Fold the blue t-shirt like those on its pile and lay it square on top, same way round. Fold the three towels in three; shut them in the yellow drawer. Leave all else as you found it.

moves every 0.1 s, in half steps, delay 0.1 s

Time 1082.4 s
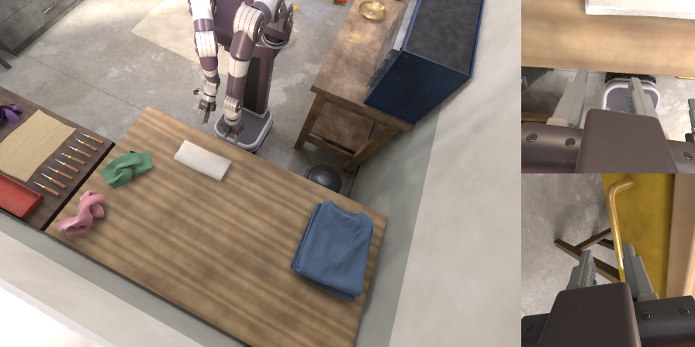C568 R439785434472574440467433433034e458674457 L483747390494599487413501549047e501629429

R496502494496500504500 L492492492500488502500
hold
R500498502 L500496502500500500500
hold
hold
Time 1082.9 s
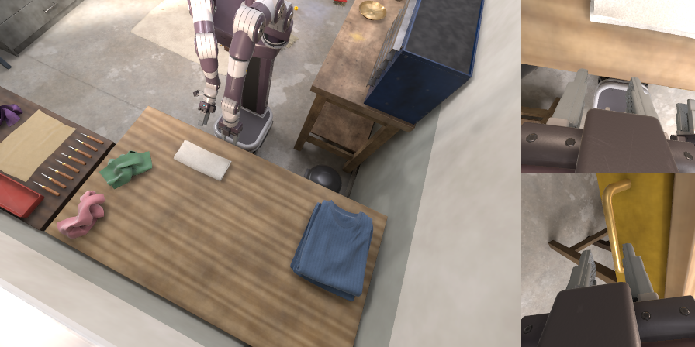C568 R439785433470573438468431434034e458676457 L482746389494599488410500544047e501629429

R498504496
R495510490
R491514483
R491518479 L500498502
R491522479
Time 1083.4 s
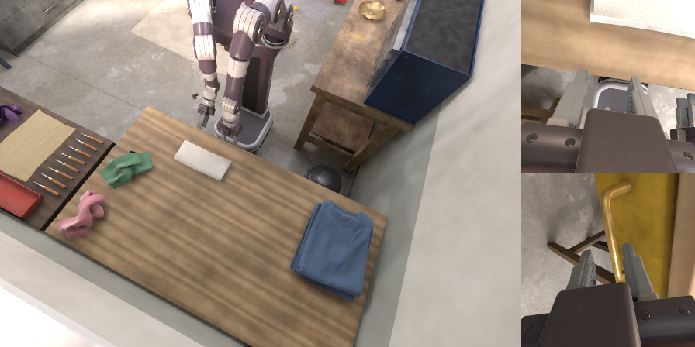C568 R437789429470573438468432434034e456679457 L482746389494599488410500544047e501629429

R489520477
R489520477
R491520477
R493514482
R495510488
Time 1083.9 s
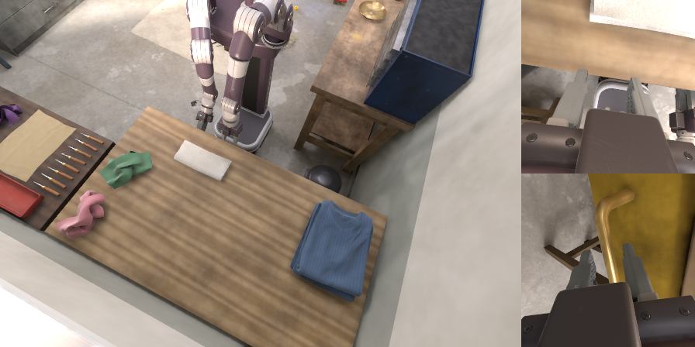C568 R434794422470573438468431434034e452684458 L482746389494599488410500544047e501629429

hold
R500500502
hold
hold
R500500502500502500494
hold
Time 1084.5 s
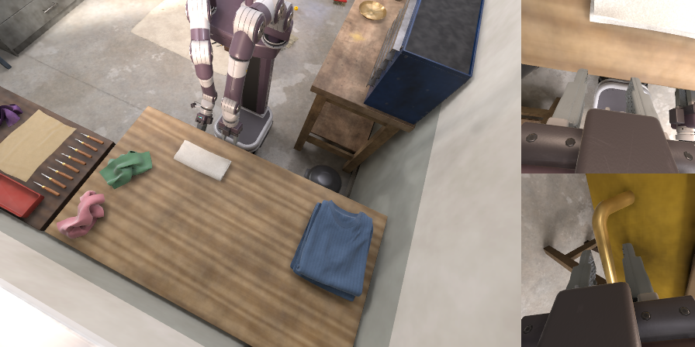C568 R434795421470573438468432435028e452685458 L482746389494599488410500544047e501629429

R500498502500500500494
hold
R500498502500500500494
hold
R500500504500500500494
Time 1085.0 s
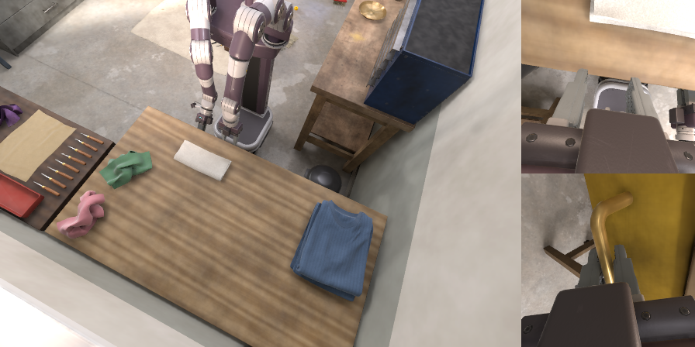C568 R434795421470573438468431435017e452684458 L482746389494599488410500544047e501629429

hold
R500500504500500500494
L500498502
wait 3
B499500500
B497500500
B495500500
B494500500
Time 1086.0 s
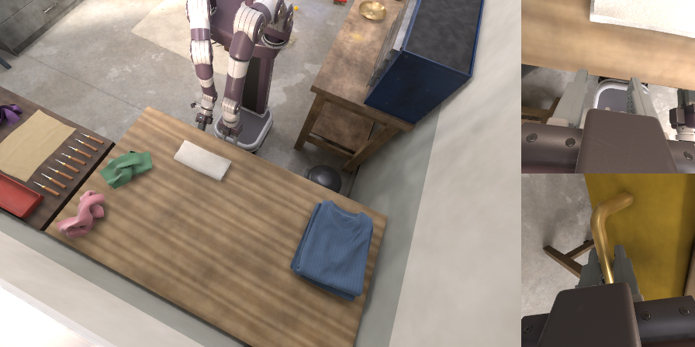C568 R434795421470573438468431435016e453684459 L482746389494599488410500544047e501629430

B493500500
B492500500
B491500500
B490500500
B490500500
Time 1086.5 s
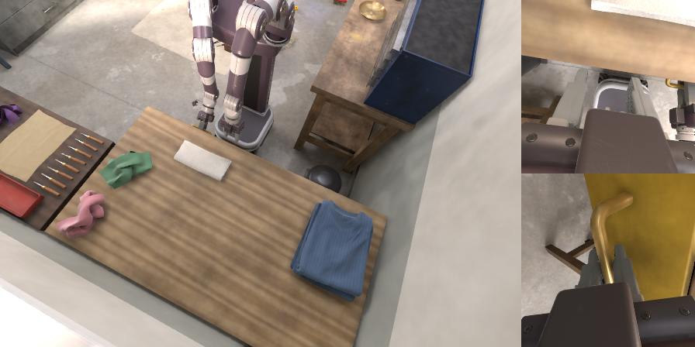C568 R436795425470573438469431435016e455684463 L484746393494599488410500544047e503629434

B490500500
B490500500
B490500500
B491500500
B492500500
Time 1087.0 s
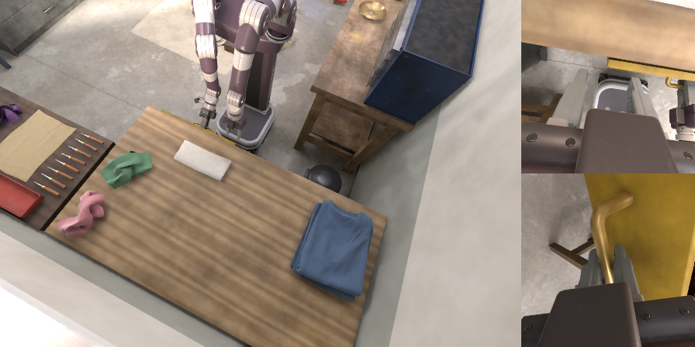C568 R439795430470573438469431435016e457684468 L487746398494599488410500544047e506630439

B493500500
B494500500
B495500500
hold
B499500500
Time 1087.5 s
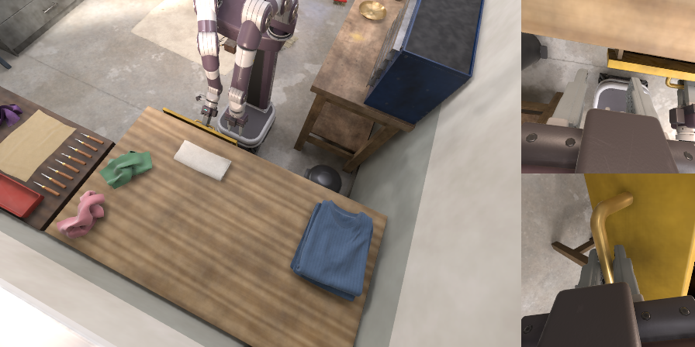C568 R440795433470573438469431435016e458685470 L488746401494599488410500544047e507630441

B495500500
B484499500
B470499500
B457500500
B447500500
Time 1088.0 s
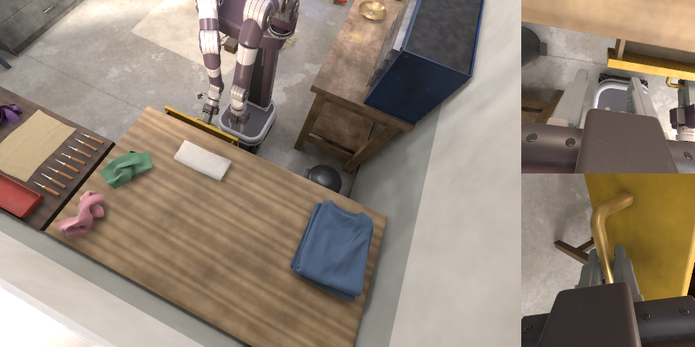C568 R444795441470573438468431435016e464684481 L492747409494599488410500544047e512629453

B444500500
B444500500
B450500499
B460499499
B474499500
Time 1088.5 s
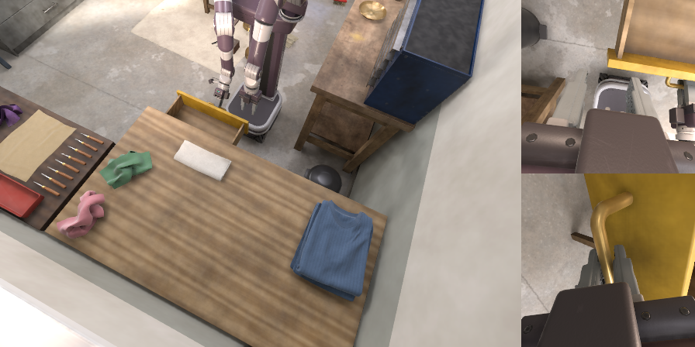C568 R457795469470573438469431435016e476685507 L505746437494599487410500544047e524630478

B488500500
hold
hold
hold
hold
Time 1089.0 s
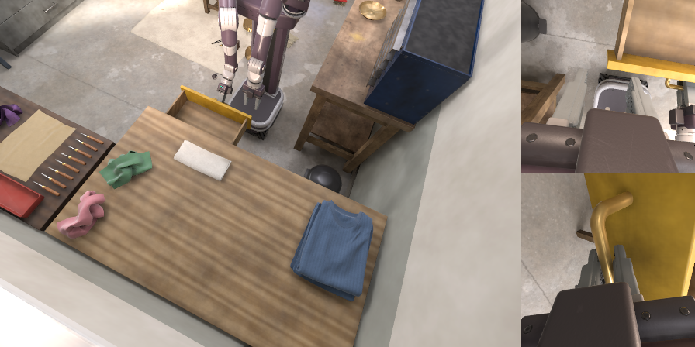C568 R459795472470573438469431434016e477684509 L506746440494599488410500544047e526630480

hold
hold
hold
R500498502500500500524
R500496504
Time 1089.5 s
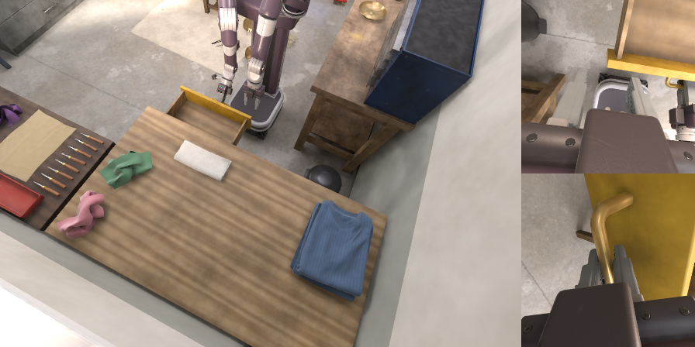C568 R459795472470573438469431434016e477684509 L507746440494599488410500544047e526630480

R502492506
R505486510
R511476523
R514464531
R516454533500502496500
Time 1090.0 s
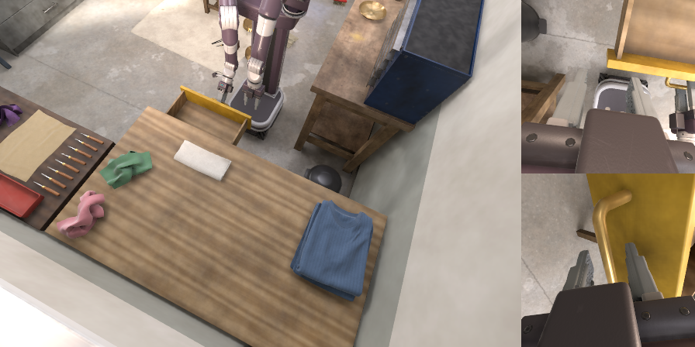C568 R461791476470573439468432434040e480679509 L506746440494599488410500544047e526630480

R514448531500504492500
R509444523501510482500
R505444512504514472500
R504444508504516468500
R504442508506518466500
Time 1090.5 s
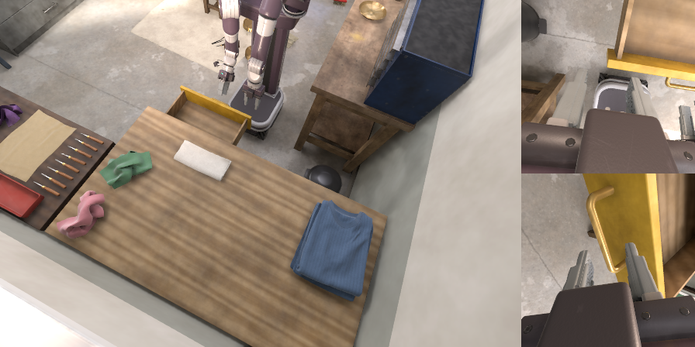C568 R464776482477578442452439436040e477661507 L507746440494599488410500544047e526630480

R502444506508518468500
R502446504508518468500
R502452504508520468500
R500456502508520470500
R500464502509522475500
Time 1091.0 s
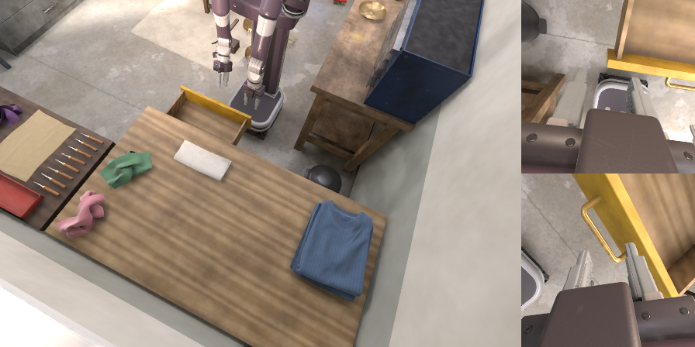C568 R464762484492587451427461444040e468642510 L506746440494599488410500544047e526630480

R500470498509526476500
R500472496509530480500
R500474494511530483500
R501474488511532485500
R499476486511532487500
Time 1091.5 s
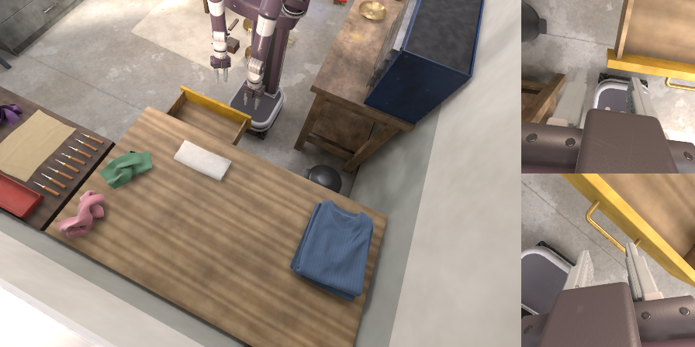C568 R464754483498592460408482464040e467632513 L506746440494599488410500544047e526630480

R499478484511532487500
R499478482509532486500
R501478478509532488500
R501480476511532489500
R499484474511532489500
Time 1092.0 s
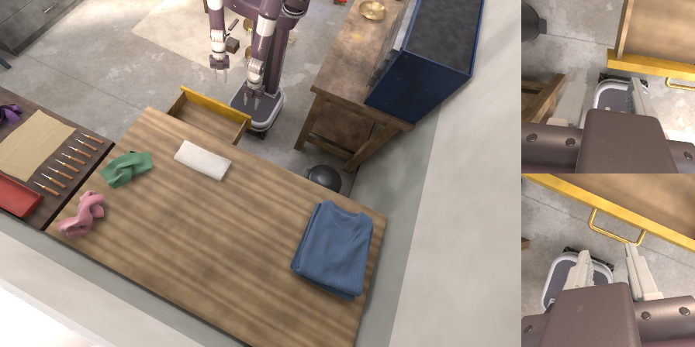C568 R464749477498595470400496494040e467627515 L506746440494599488410500544047e526630480

R498484470511534491500
R500486468511534491500
R502490466510532493500
R500492464508532492500
R498494464508532492500
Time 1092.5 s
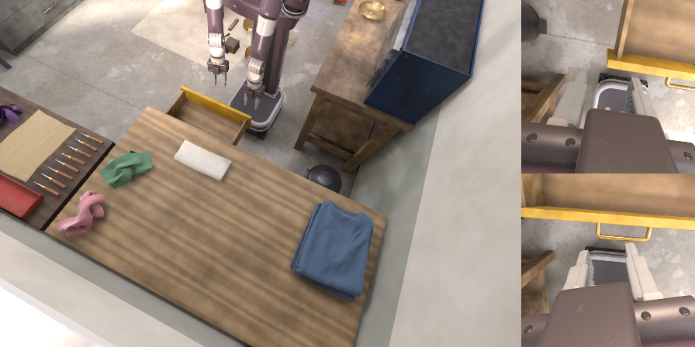C568 R464745468499598481403504526040e467629513 L506746440494599488410500544047e526629480

R500494470508526494500
R499496480506518496500
R499498488502510498500
hold
hold
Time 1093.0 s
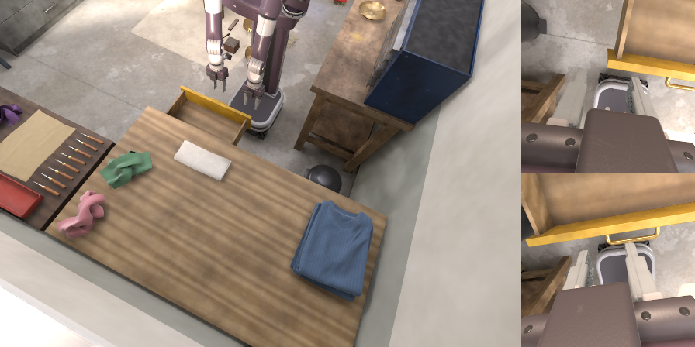C568 R463744461500599487410505543040e467633512 L506746440494599488410500544047e526629480

hold
B502500500
B508500500
B517500500
B526500501
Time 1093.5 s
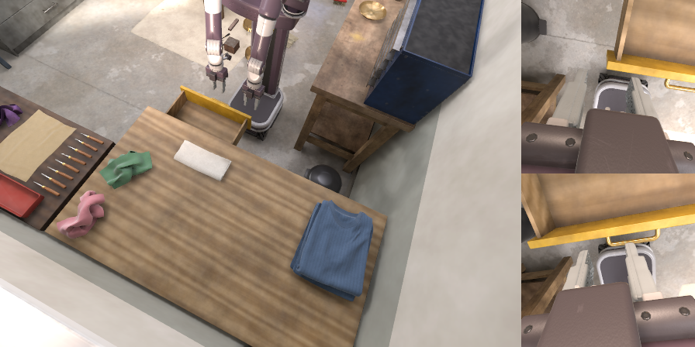C568 R462744459499599486410505543040e465633508 L505746438494599487410500544047e524630477

B534500501
B541501501
B548501501
B552500501
B556500501
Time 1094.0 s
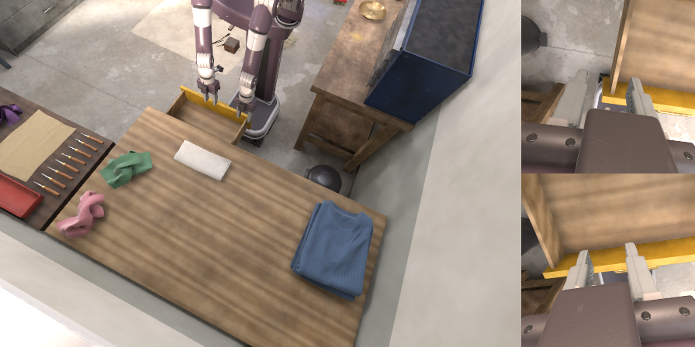C568 R452744436499599486410505543040e455633486 L495746415494599488410500544047e514630456

B558501500
B559501500
B559500501
B557500501
B554501501
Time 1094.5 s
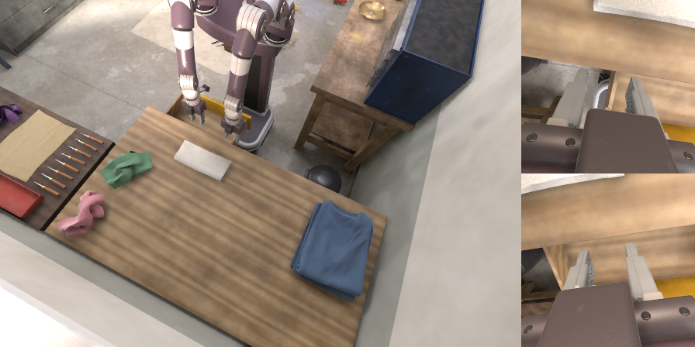C568 R438745407500599487410505542040e441633457 L481746386494599488410500543047e500629426

B549501501
B543500501
B536500501
R502496506 B529500501
B521500500
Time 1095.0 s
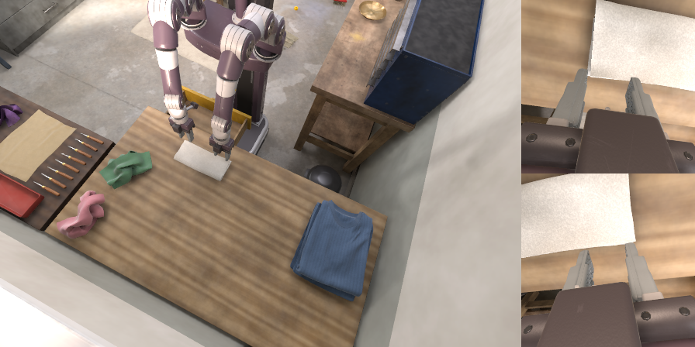C568 R429745386500599487409505542040e432632437 L472746366494599488410500543047e491629406

B512500500
hold
hold
hold
hold
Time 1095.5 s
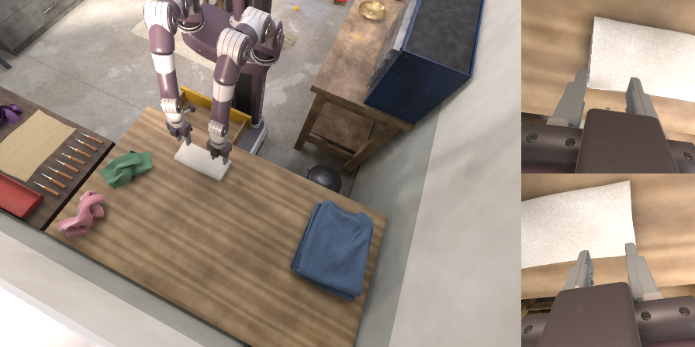C568 R428744384500599486409505542040e431632434 L471746363494599487410500543047e490629404

hold
hold
hold
hold
hold
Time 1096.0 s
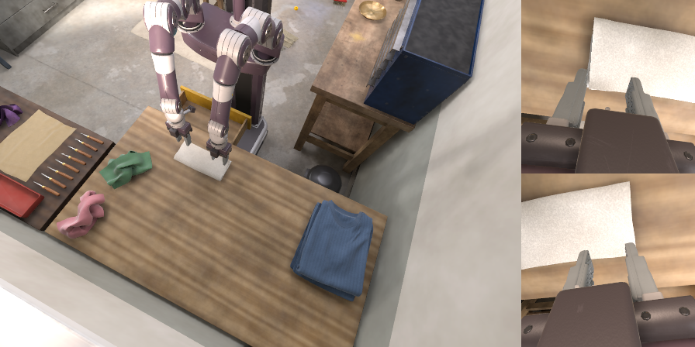C568 R428744384500599486409505542040e431633434 L471746363494599488410500543047e490629403

hold
R490514501500500498507 L502514498502500502500
R482530499500500496500 L506530494506502506500
R476544499498500492500 L511542491510502509500
R474554499499500490500 L511550489511502511500
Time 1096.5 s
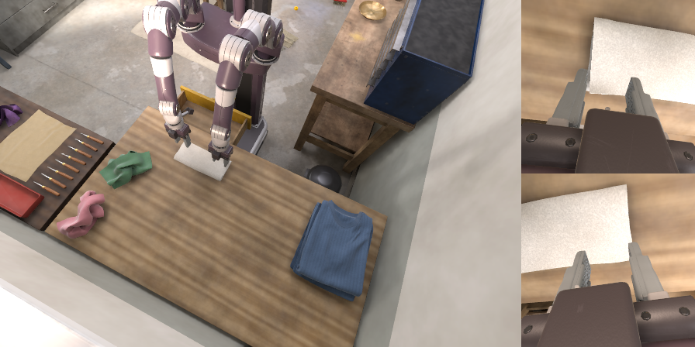C568 R425751383503599486410509542047e427638432 L472752362490599492410495544047e492635400

R480554501498500492500 L508550494509502511500
R488546501498500494500 L506546498506502508500
R496538504 L504540502504500504500
R500534504500500498500 L500534504
R500526502 L500524502
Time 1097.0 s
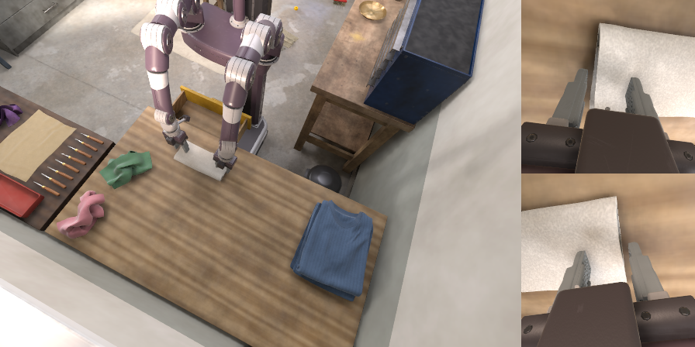C568 R422764383509599487410513542047e423650430 L474765360484599499411486544047e495648395

R500514502 L500514502
R500506504 L500506502
hold
hold
R504504500498500496492 L496500504502500504492
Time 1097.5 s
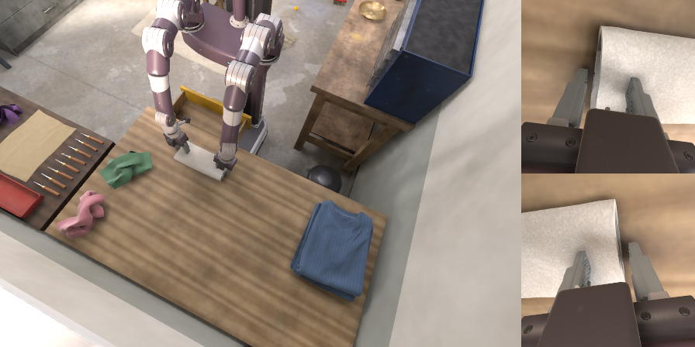C568 R422765383509599486410514542047e423652430 L474767360484599498411486544047e495650395

R508502498496500494500 L492500508504502508500
R506502500498500496495 L494500506502502506493
hold
hold
hold
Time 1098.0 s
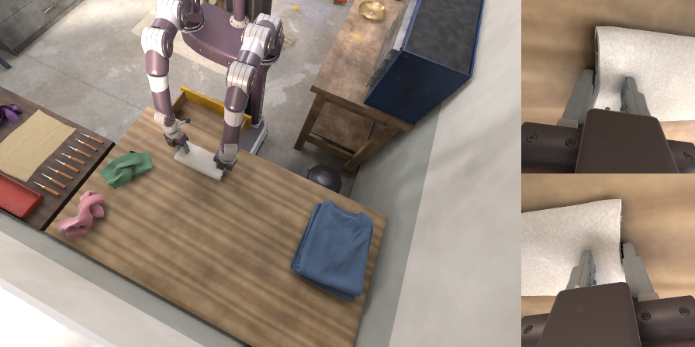C568 R423765382513598485411518541035e422652430 L472767361480598500412482545035e496651395

hold
R504502502496500494492 L496502504504500504492
R506502500495500490500 L494500506505500510500
R504504500496500494497 L496500506504500508497
hold
hold
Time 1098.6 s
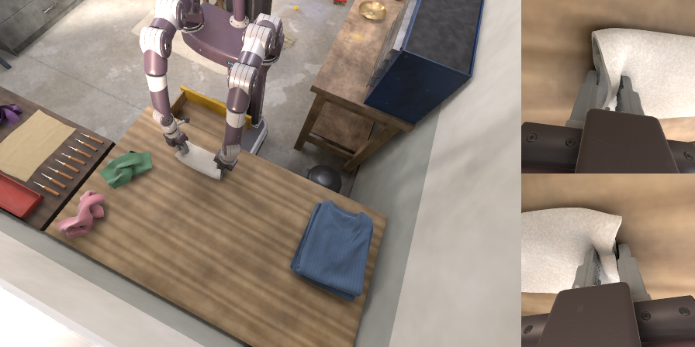C568 R424765382518597482412524541025e421652430 L471767361475597503413476544025e497651394

R504504502497498490492 L496502506505502510492
R508504502491498479500 L494502506509502519500
R504504502493500486492 L496502504507502514492
hold
R502504502500500500494 L500502502500500500495
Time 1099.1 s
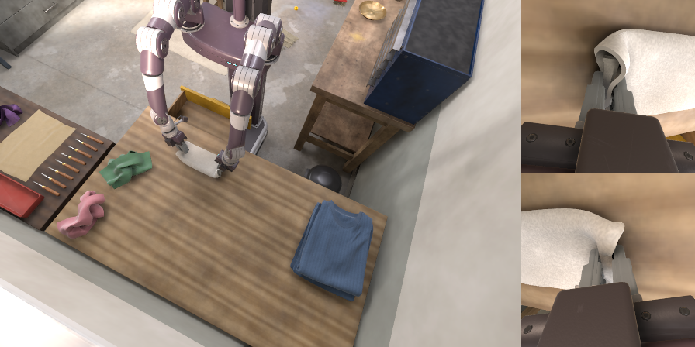C568 R425765381527593477414534538015e417653431 L470767362465594508417466544013e500654393

hold
R502504504502500500494
hold
R500504504500500500500 L500502502500500500495
hold
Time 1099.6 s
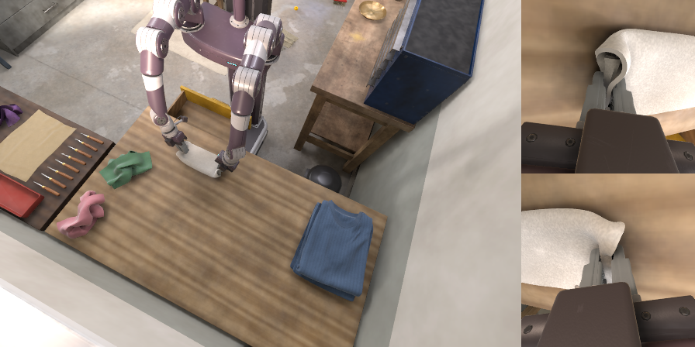C568 R425765381527594478414534538013e417653431 L470767362465593508417466543011e500654393

hold
R502492504 L500490504
R502478506 L500476504
R501464510 L500462508
R501452514 L499452514
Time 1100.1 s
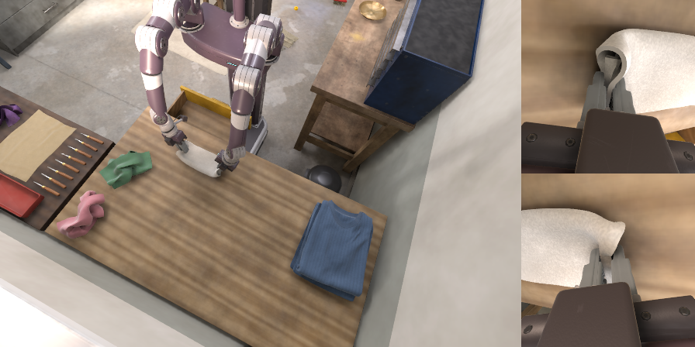C568 R425762382527594477414534538013e418649432 L470764362465593508417466543010e500649394

R501450520502500498500 L501452518
R501456526504500498500 L501456524502500498500
R498460534504500498500 L500460532504500498500
R498464540504500498500 L500464536504502498500
R500472538 L502472534504502498500
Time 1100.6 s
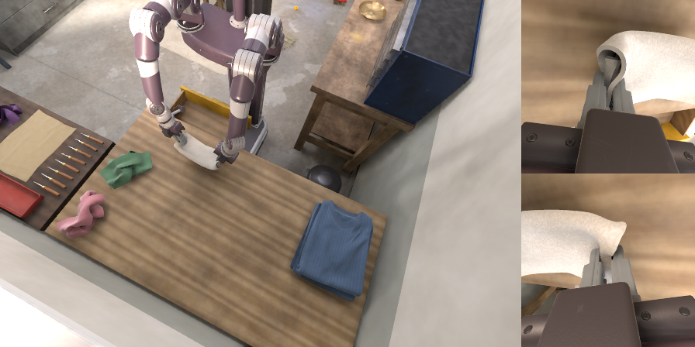C568 R425750388528594479414534539013e417636435 L470752368466594509416466543010e500637398

R500480530 L502480528
R499490518502500498500 L501490516
hold
hold
L500498502
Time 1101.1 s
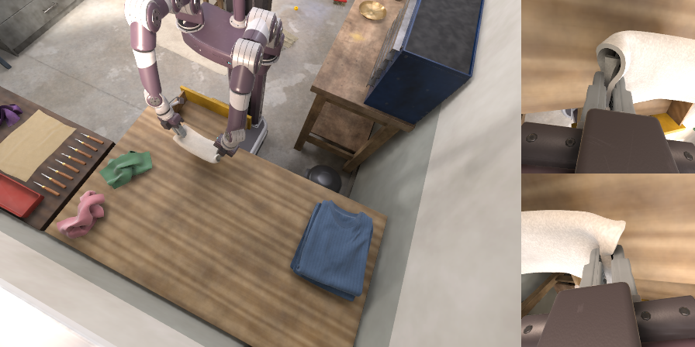C568 R425747393529594480415535539013e417633437 L471748373467594510416466543010e500634400

hold
R499498510 L500498508
R497498524 L497498522500500498500
R494498542502500500500 L494498540502500498500
R490498562504500500500 L493498558
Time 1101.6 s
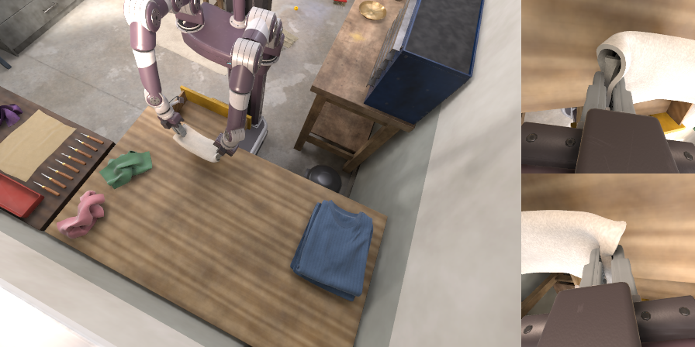C568 R425747396529594480415535539013e416631438 L470748376467594511416466543010e499632401

R490498574504500498500 L492498570502500498500
R492498578504500498500 L492498574
R494500576504500498500 L492498572504500498500
R494500576506500498500e483488517 L494498572
R496500574e481488515 L494500572504500498500
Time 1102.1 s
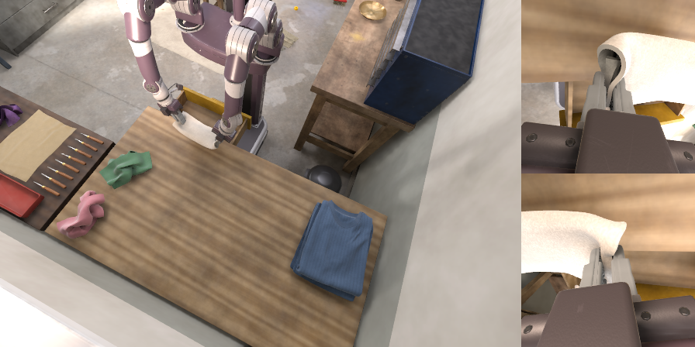C568 R422747415530594483415535540013e411627445 L468748394469594513416466542010e495628409

R496500574504500500500 L496500572
R498502578504500502500 L498502576502500496500
R499508582504500504500 L497508580500502496500
R501514584504500504500 L499516582498500494500
R501520582504500504500 L502522578498500494500
